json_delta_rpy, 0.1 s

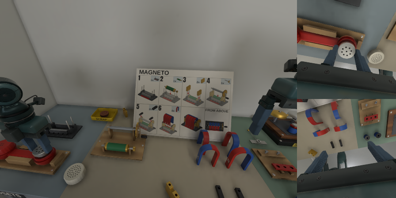R 366 -276 1031, 0 0 -100, 0 -100 0, 110. L 346 400 896, 1 0 -100, 0 -100 0, 45. Base. Camera 119 11 1232, 87 10 -49, 12 -99 0

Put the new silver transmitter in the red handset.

{"left": {"position": {"x": 0.4, "y": -0.4, "z": -2.8}, "grip": 0.32}}
